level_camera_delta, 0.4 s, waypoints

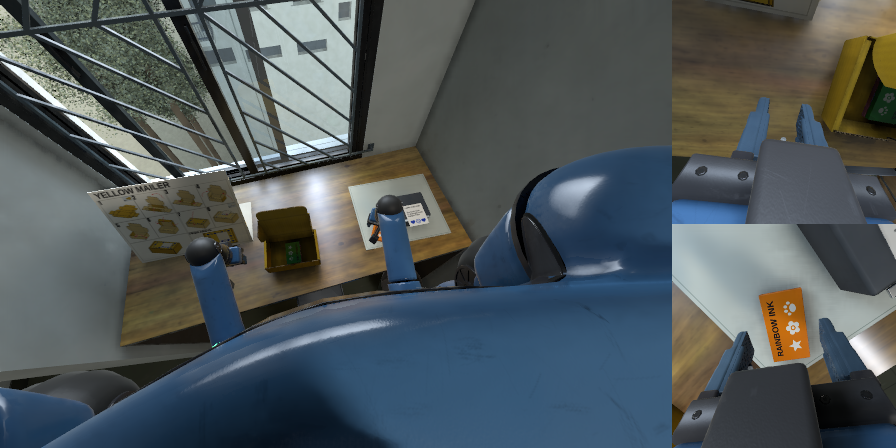R 172 807 394, 6 98 20, 96 0 -30, 74. L -335 758 237, -4 98 20, 98 0 19, 32. Base. Camera 864, 0 89 45, 100 0 0

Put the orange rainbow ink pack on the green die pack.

R503533501500500500500 L500500500 B500500500
